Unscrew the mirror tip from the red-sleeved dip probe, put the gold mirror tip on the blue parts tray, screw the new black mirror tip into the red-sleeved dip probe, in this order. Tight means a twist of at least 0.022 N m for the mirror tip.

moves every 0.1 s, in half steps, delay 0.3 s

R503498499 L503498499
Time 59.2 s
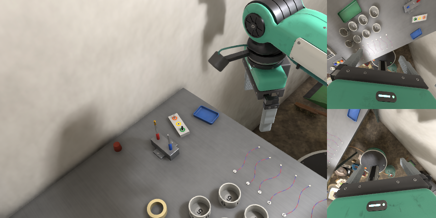C548 R566634458501600499493501600110e618560534 L535624358501600500493500600110e593581285

hold
L505498504503498499500
L507500509505496498500
L508500517509492495500e498498504
L510498524512490492500e498496506
L513496530515488491500e495500507
L515496537520484489500e495500507
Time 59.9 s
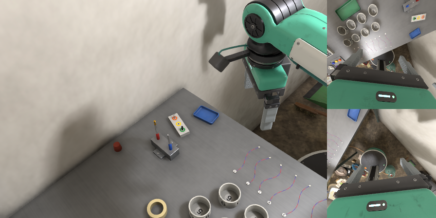C548 R566634458501600499493501600110e618560534 L536625360503600504490497599110e593581285

L517492542523480486500e498498506
L519488547525476482500e497496507
L520484554526472479500e494498508
L518478560528468475500e494498508
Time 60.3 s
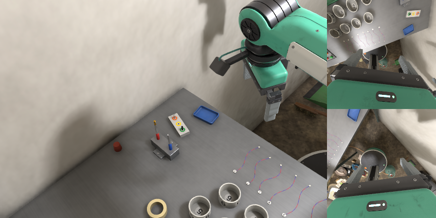C548 R566634458501600499493501600110e618560534 L539624368510598518477484596110e593580286

L516470564532466470500e496496509
L514462565534462467500e496496509
L509454565534458462500e494498508
L504446567533456458500e493496510
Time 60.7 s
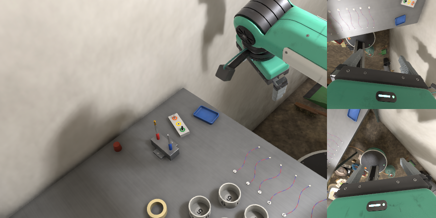C548 R566634458501600499493501600110e618560534 L542619381521588542450472582110e592579288

L496436566534454451500e495496511
L487428562536452446500e495496511
L478422556536450441500e496496509
L466414549536450435500e495496511
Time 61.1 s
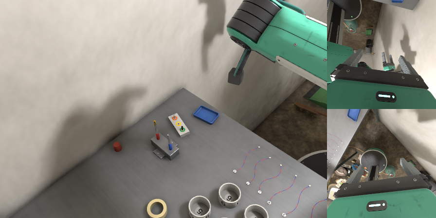C548 R566634458501600499493501600110e618560534 L542608396527566570418478553110e592577290

L455412540536450431500e493496512
L441412531536452426500e495496511
L430414522538452421500e495494513
L416420514539450419500e496494514
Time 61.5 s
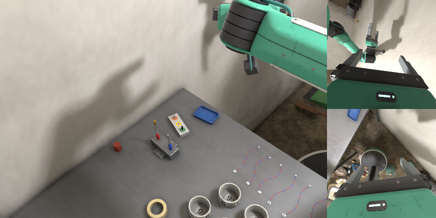C548 R566634458501600499493501600110e618560534 L536592407521536591402509520110e592576291

L403430509540446417500e495490517
L393448507538444416500e494486524
L389472501533442418500e494484530
L394496494529440421500e494484530
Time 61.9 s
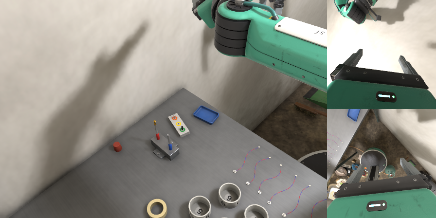C548 R566634458501600499493501600110e618560534 L515573412490500600429570493110e591572295

L404520485527440422500e496482531
L418542474524442423500e496482531
L432558465522442422500
L448574458520442424500
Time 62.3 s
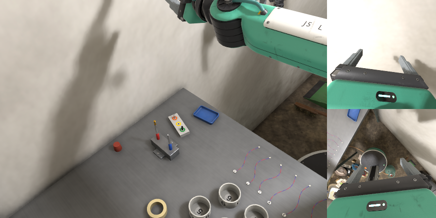C548 R566634458501600499493501600110e618560534 L491572411446499584487599493110e591568302

L464584452516442426500
L479590443512442431500
L489592434508442436500
L496588427504444441500e489502526
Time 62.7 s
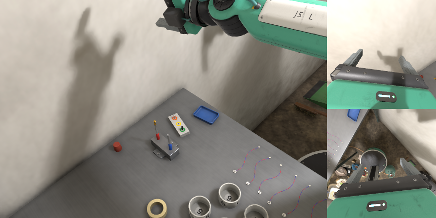C548 R566634458501600499493501600110e618560534 L480585404423523560537592512110e591564307

L505578426498452443500e490500528
L516564437497462446500e488502528
L524550454499470452500e487506525
L529538469501480457500e485510524
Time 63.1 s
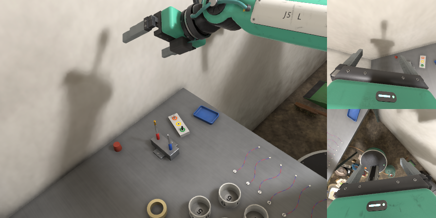C548 R565634458501600499493501600110e618560534 L477607387426562525566562542110e590561314

L529528482504488460500e487512521
L533520490505492463500e485512520
L536514498506496466500e486510518
L534508501506498470500e488510517
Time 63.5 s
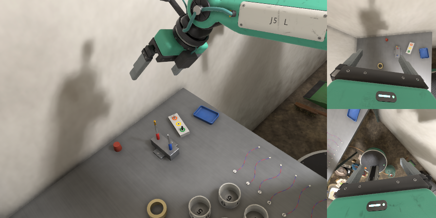C548 R566634458501600499493501600110e618560534 L483616380448584515575537554110e588562318

L531504504507500475500e489510515
L530500506508502477500e490510513
L525498507509502480500e491508511
L522498505507502483500e491508511
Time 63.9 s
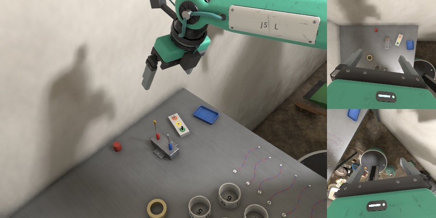C548 R566634458501600499493501600110e618560534 L489619380467593517580518557110e587563320

L518496503505502489500e492508509
L514496504503502493500e492508508
L510496502502502494500
hold
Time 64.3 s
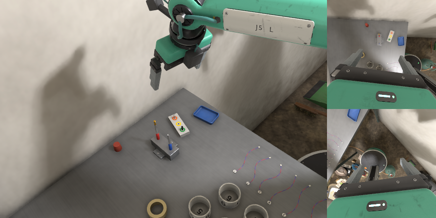C548 R566634458501600499493501600110e618560534 L494619382480595523582503557110e586563322

hold
hold
hold
L503498497
L506496496
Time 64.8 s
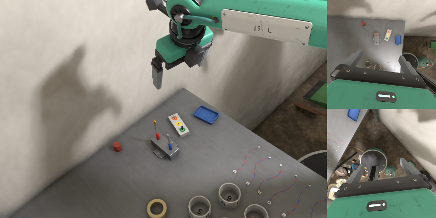C548 R566634458501600499493501600110e618560534 L495618383484596524583500556110e586564322

L506496496
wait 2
L491518505500502500486
L481538514500502500463e467546510
L472556521500504500500e456568512
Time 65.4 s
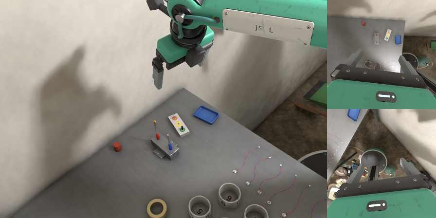C548 R566634458501600499493501600110e618560534 L495618382484596524583500556110e586564322

L464566524500506500470e457572525
L462574527500506500500e459568541
L461576529499504502476e464566550
L463576530501506503500e467568553
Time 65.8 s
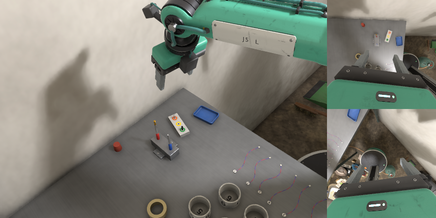C548 R566634458501600499493501600110e618560534 L490628386485596525585499553063e578576325

L465578526501506503500
L466580523499506502500
L469580522500506500500
L478570517500504500500
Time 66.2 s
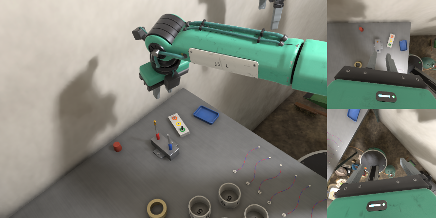C548 R566634458501600499493501600110e618560534 L481645393486596526587500549028e571590336

L485560511499502502500
L491544505
L497530503
L500514500
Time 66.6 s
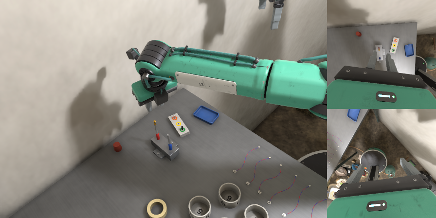C548 R565634458501600499493501600110e618560534 L474662398487596526589499546028e567605346

hold
hold
hold
hold
